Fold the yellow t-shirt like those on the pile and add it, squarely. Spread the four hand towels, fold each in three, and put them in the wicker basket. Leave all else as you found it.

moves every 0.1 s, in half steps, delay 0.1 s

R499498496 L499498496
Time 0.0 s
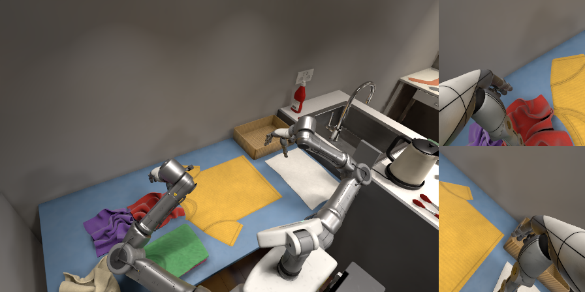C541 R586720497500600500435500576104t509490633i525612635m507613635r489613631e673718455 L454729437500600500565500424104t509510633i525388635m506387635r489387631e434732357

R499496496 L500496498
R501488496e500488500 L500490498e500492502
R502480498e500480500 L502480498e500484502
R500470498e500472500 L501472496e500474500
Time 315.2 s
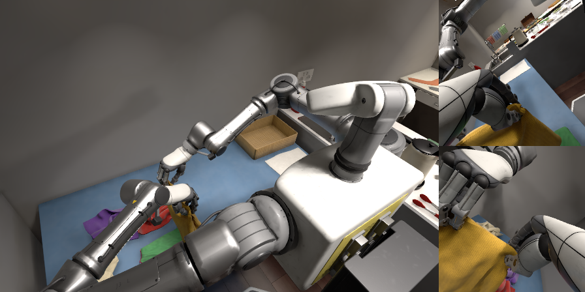C541 R464695411479597485420474445002t518545632i524564635m506564636r489557632e569622465 L484695381517598512420521445004t517459634i527440635m507438635r488442633e436638278

R464498453499500504500t502520491 L464500453t503472488
R462500453t502520491 L464500453500498502500t503472488
R464500453499500504500t502520491 L465500455t503472488
R464498453t502520491 L464500453t503472488
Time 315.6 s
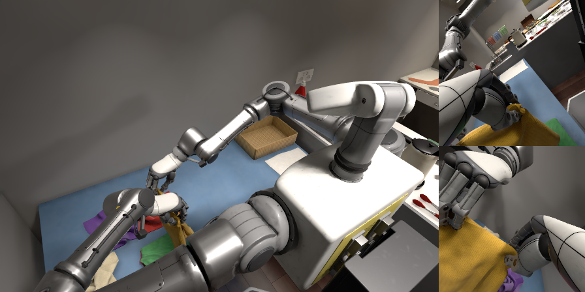C541 R455695401478596484421472445002t518545632i524564635m506564636r489557632e561628459 L476695372517598513420521444004t517460634i527440635m507438635r488442633e439625269

R464498453499500504500t502520491 L464500453498500500500t503472488
R464500453t502520491 L464500453t503472488
R464500453t502520491 L464502453t503472488
R464502453498498502500t502520491 L464502453t503472488
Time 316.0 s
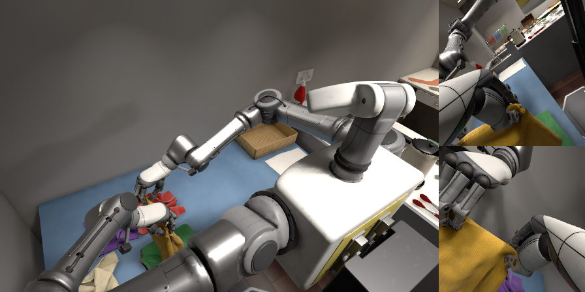C541 R447696391476596483422471445002t518545632i524564635m507564636r489557632e554632451 L468696362517598513420521444004t517459634i527440635m507438635r488442633e443618263

R462502451t502520491 L464504451t503472488
R462502453t502520491e458502450 L464504453t503472488
R464504453t502520491e459504448 L465504455t503472488
R472504462501500504500t502520491e469504456 L472504462498498500500t503472488
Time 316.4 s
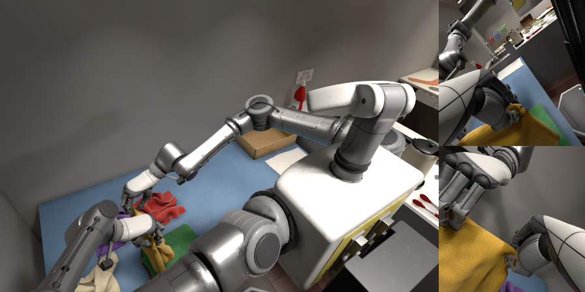C541 R439697382476595482423470444002t518545632i524564635m507564636r489557632e547632444 L460697353517598513420521444004t517459634i527440635m507438635r488442633e447619258

R482502473t502520491 L479504471t503472488
R492498485t502520491 L492502485t503472488
Rt502520491 L499498496t503472488
Rt502520491 Lt503472488
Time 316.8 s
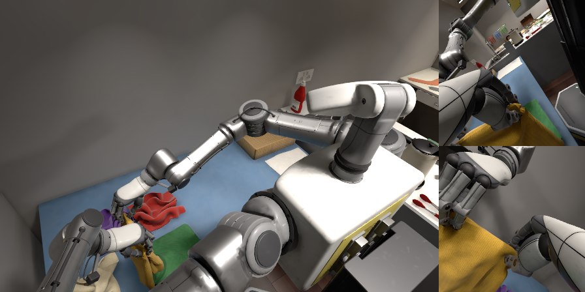C541 R434698376475595482423469444002t518545632i524564635m507564636r489557632e542632437 L455698347517598513421521443004t517460634i527440635m507438635r488442633e450620254

Rt502520491 Lt503472488
Rt502520491 Lt503472488
Rt502520491 Lt503472488
R506498497t502520491 Lt503472488
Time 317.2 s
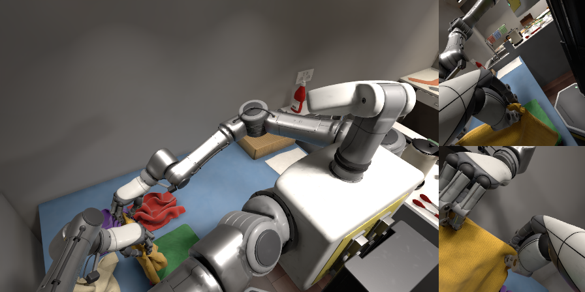C541 R434697376475595482423469444002t518545632i524564635m507564636r489557632e542633437 L455698347517598512421521443004t517460634i527440635m507438635r488442633e450620254

Rt502520491 L506498497t503472488
Rt502520491 Lt503472488
Rt502520491 Lt503472488
Rt502520491 L504496499t503472488
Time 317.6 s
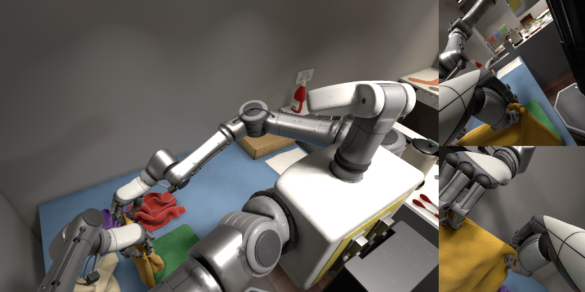C541 R434698376475595482423469444002t518545632i524564635m507564636r489557632e542633437 L455698347517598512421521443004t517460634i527440635m507438635r488442633e450620254

Rt502520491 Lt503472488
Rt502520491 Lt503472488
Rt502520491 Lt503472488
Rt502520491 Lt503472488
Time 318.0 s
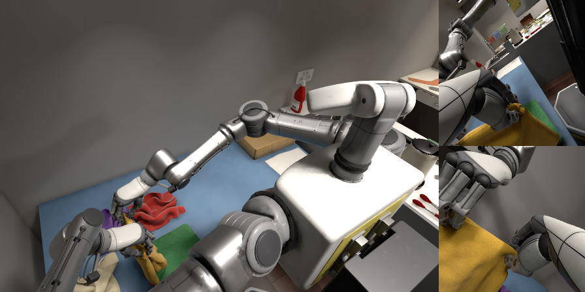C541 R434698376475595482423469444002t518545632i524564635m507564636r489557632e542633437 L455698347517598512421521443004t517460634i527440635m507438635r488442633e450620254

Rt502520491 Lt503472488
Rt502520491 Lt503472488
Rt502520491 Lt503472488
Rt502520491 Lt503472488
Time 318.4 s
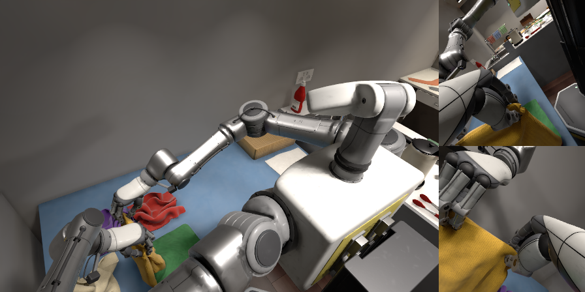C541 R434698376475595482423469444002t518545632i524564635m507564636r489557632e542633437 L455698347517598512421521443004t517460634i527440635m507438635r488442633e450620254

Rt502520491 Lt503472488
Rt502520491 Lt503472488
R506496497t502520491 L502498498t503472488
R499496492497500505500t502520491 L494496491t503472488
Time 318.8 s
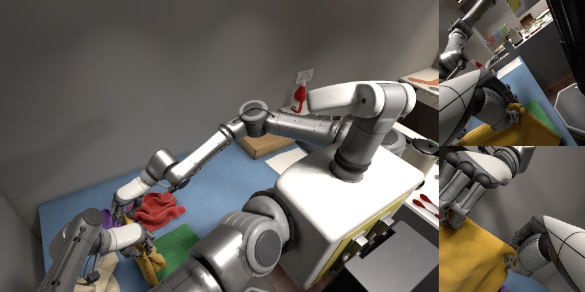C541 R434698376475595482423469444002t518545632i524564635m507564636r489557632e542633437 L455698347517598512421521443004t517460634i527440635m507438635r488442633e450620254

R488496486493500509500t502520491 L485494484t503472488
R478498477490502512500t502520491 L474494476t503472488
R471500472488502516500t502520491 L465496471t503472488
R467502471489500518500t502520491 L465498469t503472488
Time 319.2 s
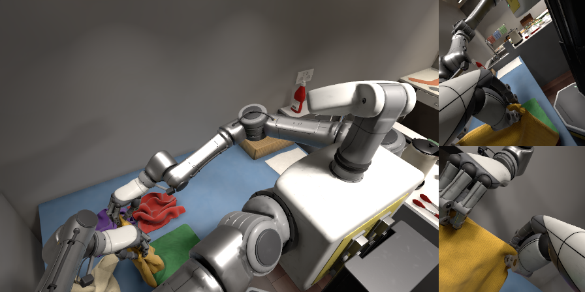C541 R431697374470593478425463446002t518545632i524564635m507564636r489557632e542637435 L451697344517598513421521443004t517460634i527440635m507438635r488442633e451621252

R468504475489500518500t502520491 L465502473t503472488e500504500
R472518478490500514500t502520491 L470518476t503472488
R481532483492500511500t502520491 L477532483498502500500t503472488
R495538495495502509500t502520491 L493540493498502502500t503472488
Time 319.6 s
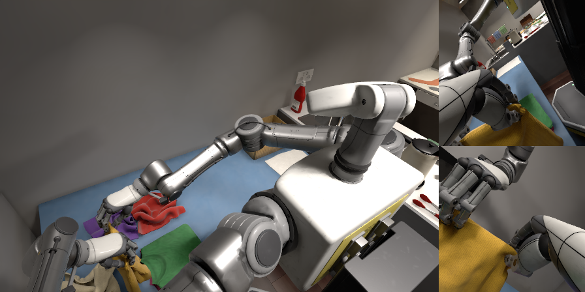C541 R423699368460587471429451449002t518546632i524564635m507564636r489557632e538641427 L443699339517598513421521443004t517459634i527440635m507438635r488442633e452623251

R513544504t502520491e502532486 L509544503497500505500t503472488e488514514
R524544512t502520491e508530497 L522542511t503472488e488512514
R528540514t502520491e510526500 L529538516497500507500t503472488e488514514
R533536515502500498500t502520491e516526510 L531534519497500507500t503472488
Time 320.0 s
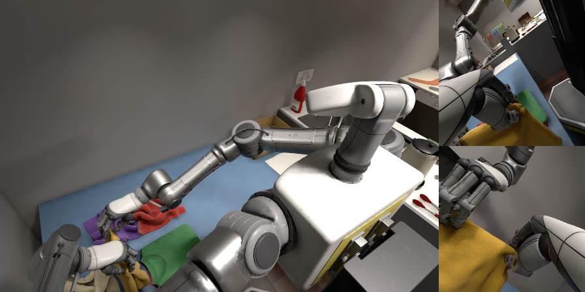C541 R423709368457585469431447451002t518546632i524564635m507564636r489557632e538645424 L443709339516598511420519443005t517460634i527440635m507438635r488442633e450626254

R537530516t502520491e519524519 L534530521497500507500t503472488
R540526520503500495500t502520491e522522527 L538526522497498507500t503472488
R542524524503500495500t502520491e525522530 L542524524497498507500t503472488
R544522521503500493500t502520491e525518528 L544524525495500507500t503472488
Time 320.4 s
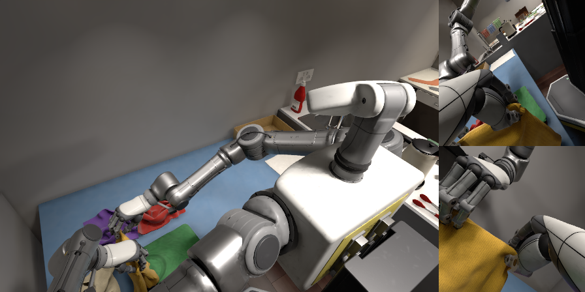C541 R429716373458586470430449450002t518546632i524564635m507564636r489557632e543653429 L449716343512599508419514443005t517460634i527440635m507438635r488443633e448629256

R544524521503500493500t502520491e524516525 L543526528495500509500t503472488
R542526522505500495500t502520491e522512523 L541526526497500507500t503471488
R540526520503500495500t502520491e519508519 L540526524499500506500t503471488
R538528520503500495500t502520491e517506518 L538528524497500507500t503471487
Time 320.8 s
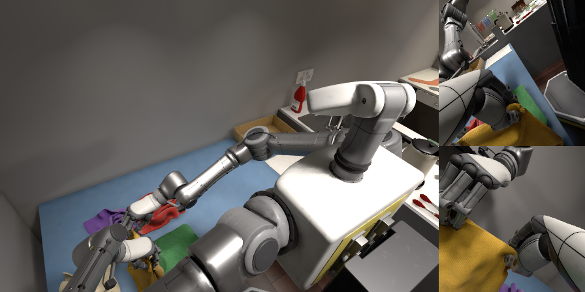C541 R437722378462588473428453449002t518546632i524564635m507564636r489557632e550658435 L457722349507600504419508442005t517460634i527440635m507438635r488443633e446633260

R536530521503500493500t502520491e517506516 L538528524497498507500t503471487
R536528521503498493500t502520491e514504514 L538528524497498507500t503471487
R538528520503498493500t502520491e515500516 L540528522497500507500t503471487
R538528520505500495500t502520491e513500516 L540528524497500507500t503471487
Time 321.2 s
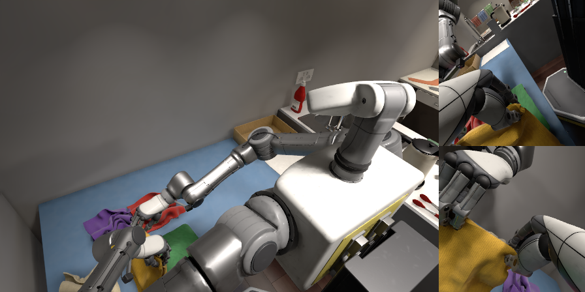C541 R444729383466590475426457448002t518545632i524564635m507563636r489557632e555662439 L464729354503600501419503442004t517460634i527440635m507438635r488443633e446641263

R536528521505500495500t502520491e512500514 L538528524497500507500t503471487
R536526521503500495500t502520491e512500514 L536528525497500507500t503471487
R536528521501500496500t502520491e512500514 L538528524497500507500t503471487
R538528522503500495500t502520491e512500514 L538528524497500507500t503471487
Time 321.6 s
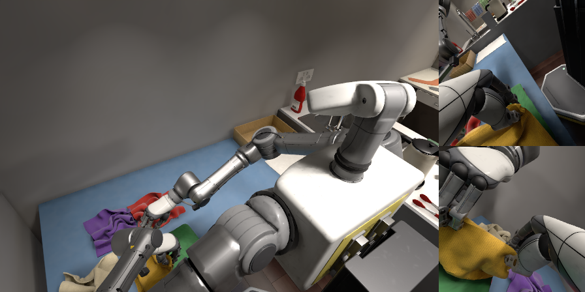C541 R451735388469592478425462446002t518545632i524564635m507563636r489557632e560664442 L471735359498600498419498442004t517460634i527440635m507438635r488443633e447653267

R536528521503500495500t502520491e512498512 L538528524497500507500t503471487
R536528523503500495500t502520491e508496511 L536528523495500509500t503471487
R536528521501500496500t502520491e510494513 L536528523495500509500t503471487
R536528523503500495500t502520491e510498511 L538530524495500507500t503471487
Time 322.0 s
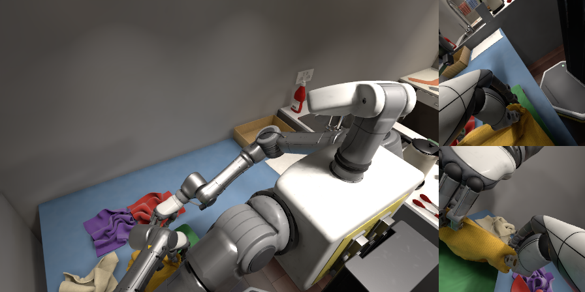C541 R458742393472594480423465446002t518545632i524564635m507563636r489557632e564665445 L478742364493600495419492442004t517460634i527440635m507438635r488443633e451666271

R536530523503500495500t502520491e512500510 L538530524495500507500t503471487
R536528521t502520491e512498512 L538528524495500509500t503471487
R538526522t502520491e512496514 L538526524497500509500t503471487
R538524524500498498500t502520491e516496514 L539524526495500509500t503471487
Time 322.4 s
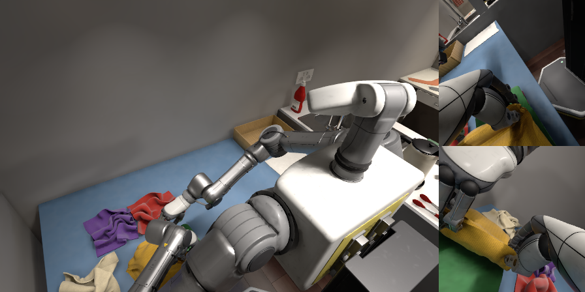C541 R465749398474595482423468445002t518545632i524564635m507563636r489557632e568666448 L485749369488599491419485443004t517460634i527441635m507438635r488443633e455678278

R538524524t502520491e514496514 L541524526495500509500t503471487
R540524522t502520491e514494514 L541524526495500509500t503471487
R540520522t502520491e512492514 L540522524495500507500t503471487
R535514519t502520491e512490514 L534516521495500507500t503471487
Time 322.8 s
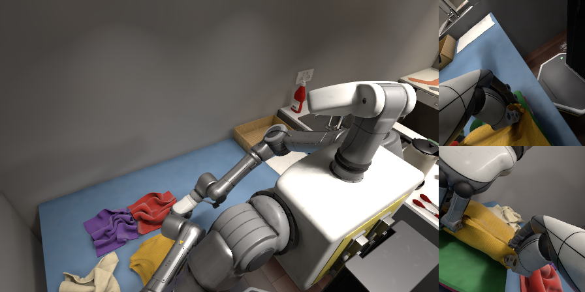C541 R472754404475595481423469445002t518545632i524564635m507563636r489557632e573667451 L493754375482598488421479443004t517460634i526441635m507438635r488443633e461688286

R526510512t502520491e506492509 L525512514497500507500t503471487
R515504506t502520491e499492504 L515506506t503471487
R506500499502500500500t502521491e494494501 Lt503470487
Rt502521491e494496499 L504500499t503470487
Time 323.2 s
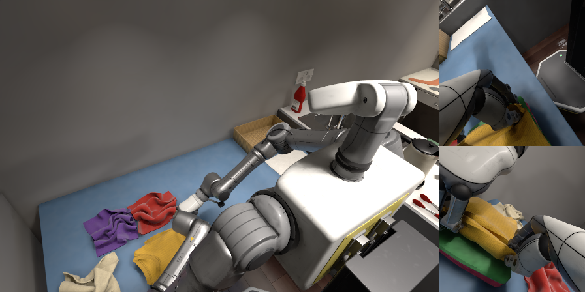C541 R477757407475595481423468445002t518545632i524564635m506563636r489557632e576666453 L498757378479597485422474444005t517460634i527441635m507438635r488443633e465693291

R506498497t502521491 Lt503470487
Rt502521491i498482494 Lt503470487
Rt502521491 Lt503470487
Rt502521490 Lt503470487
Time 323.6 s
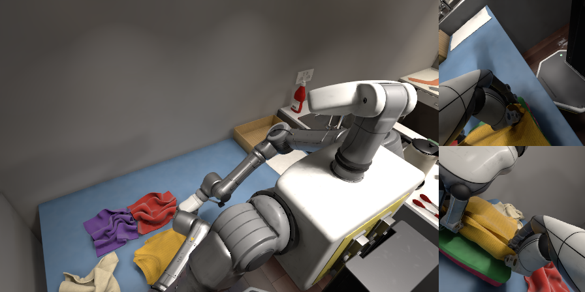C541 R477757407475595482423469445002t518545632i524564635m506563636r489557632e576666453 L498757378478597485422474444005t517460634i527441635m507438635r488443633e465693291

R506496499t502522490i498482493m500490496r500499500 L506500501t503470487
R509496503t502522490 L509500503500500498500t503470487
R513496506502500498500t502522490 L513498506501500496500t503470487
R515494508t502521491 L515496508t503470487
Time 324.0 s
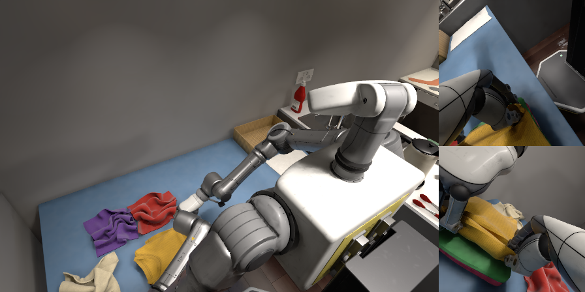C541 R477757408475595482423469445002t518544633i525563636m507563636r489556632e577666454 L498757379479597485421474444005t517460634i527441635m507438635r488443633e465694292

R515494506502500498500t501518493i498485494m499491496 L515496508503500495500t503475490i496513495m499508497
R513494506503500495500t501516494i498486495 L513498506503500495500t501487496i497506498m499504499r500498499
R511496502503500495500t501513495i498488496m499493497r500501500 L511500502503500495500t500500499i498498500m500499500r500494499
R508496501503500495500t500504499i498494498m499497498r500504500 L509498503503500495500t500499500m500501500r500496499
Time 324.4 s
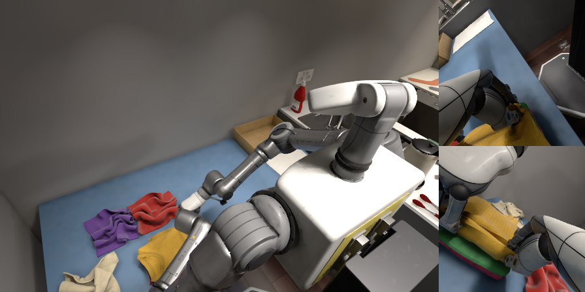C541 R480756410477596483422472444002t518544633i526563636m507562636r489556632e580667455 L501756380481597487421477443006t517461635i525440636m506438636r488443632e466695292

R508496501505500495500t499494501i499501499m500503499r500509500 L509498503503500493500t500502500i500496500m500498500r500493499
R508496501505500493500t499496501i500499499m500500499r500506500 L509498503505500493500t500499499m500500499r500498500
R509498503505500493500t499493501i500503500m500504500r500507500 L507498503505500495500t500502499i500495500m500496499r500495500
R507496503505500493500i500501500m500501500r500502500 L507496503505500495500t500499499i500499499m500500499r500501500
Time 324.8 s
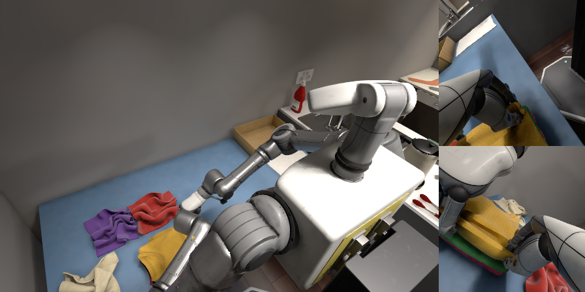C541 R481756410481597486421477444008t517539634i525564635m507563635r489563631e582669455 L502756381485598489420482443013t516464635i525436636m507435636r488435631e466694292

R509494503505500493500t499493500i500505500m500505500r500505500 L507494503505500493500t500503499i500498499m500496499r500497500
R511488502505500493500t500499500i500502500m500501500r500501500 L507490503505500493500i500499500m500498500
R511476504505500493500t500498500i500503500m500504500r500504500 L507478503505500493500t499506499i500496500m500495500r500494500
R511464508507500493500i500501500m500501500r500501500 L509466503505500493500t499504500m500498501r500497500
